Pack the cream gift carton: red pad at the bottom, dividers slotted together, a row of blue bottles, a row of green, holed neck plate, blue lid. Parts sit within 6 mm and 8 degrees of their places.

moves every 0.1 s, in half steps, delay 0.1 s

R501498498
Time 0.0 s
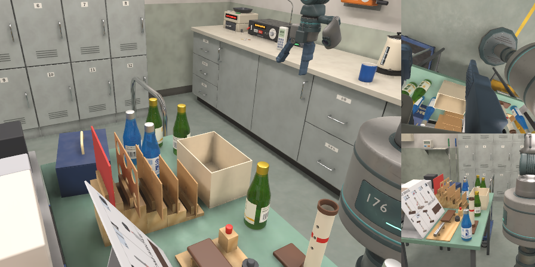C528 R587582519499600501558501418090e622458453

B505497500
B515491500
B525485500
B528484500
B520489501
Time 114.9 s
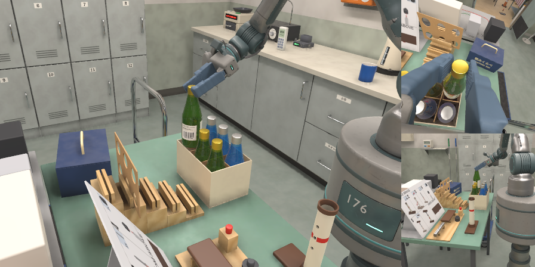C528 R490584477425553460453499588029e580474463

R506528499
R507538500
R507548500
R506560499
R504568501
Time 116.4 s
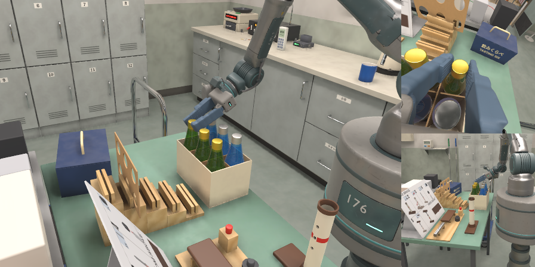C528 R491612478425552460453499588029e569492475

hold
hold
hold
hold
R505484506501500498500
R511470513
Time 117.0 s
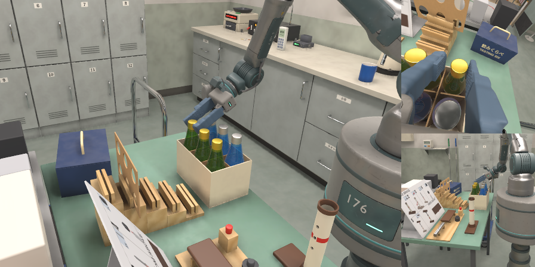C528 R491612478425553460453499588042e568492475

R516454512
R517448510
R514452505
R506464502
R501480498
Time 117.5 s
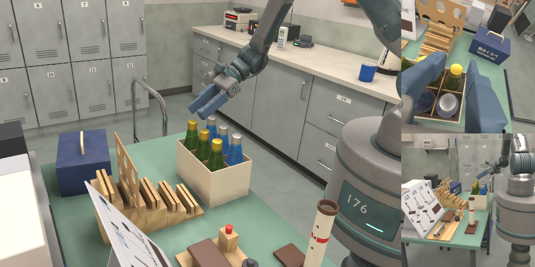C528 R494601480425553461453499588042e575484472

R501492498
hold
hold
B499498500
B497493500
B495486500
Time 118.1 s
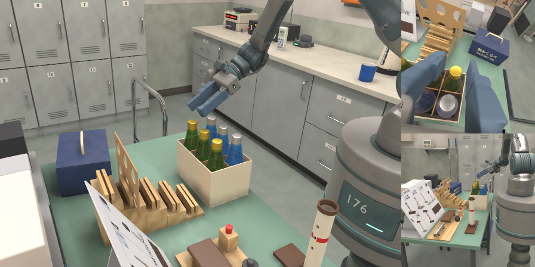C528 R493599480425553461453499588042e575483471

B492478500
B488471500
B485464499
B483458499
B481452499
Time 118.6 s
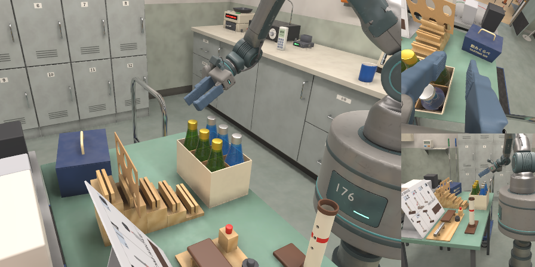C528 R490599494425553461453499588042e572483485

B479447500
B477443500
B476439499
B475436499
B474435499
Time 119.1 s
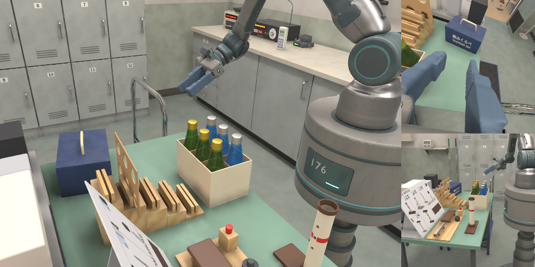C528 R483599525425553461453499588042e565483515

B473434499
B473433499
B474434499
B475436500
B475438500
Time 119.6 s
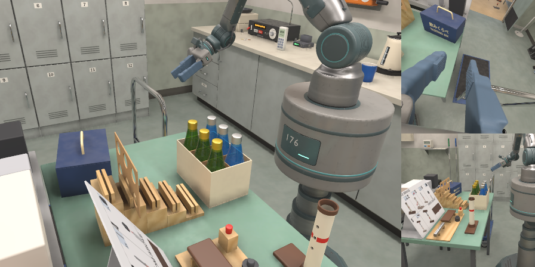C528 R475599563425553461453499588042e557483553

B476441499
B478446499
B481451499
B483456500
B485462500
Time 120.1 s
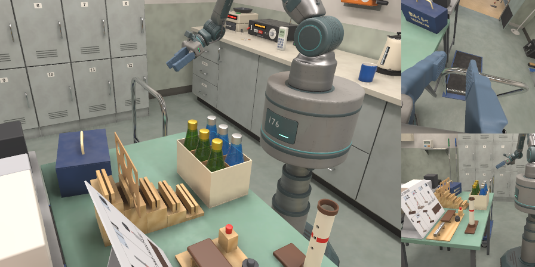C528 R468599595425553461454499589042e549482585

B487469500
B490476499
B493483499
B497490500
hold
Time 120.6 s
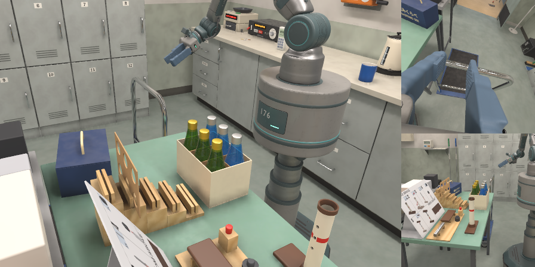C528 R464599612425553461454499589042e546482602

hold
hold
hold
hold
R501496488503494502478
